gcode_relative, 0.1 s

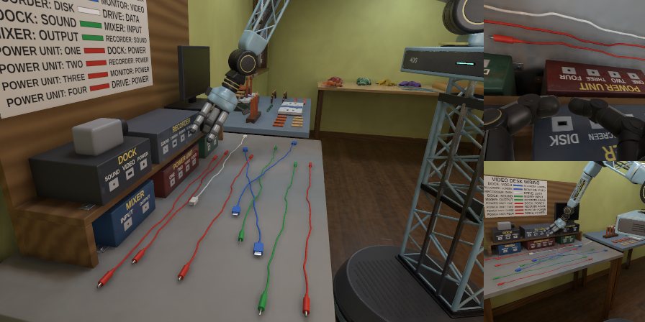R 844 -157 131, 48 8 -88, 14 98 16, 9, tips 0 -18 158, 30 123 159, 0 15 160, -30 123 159. Camera 847 884 421, -12 -93 -35, -99 12 2

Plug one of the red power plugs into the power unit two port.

G91 G1 X-0.1 Y-0.1 Z-8.6 A0.0 B0.0 C0.0 S9.2
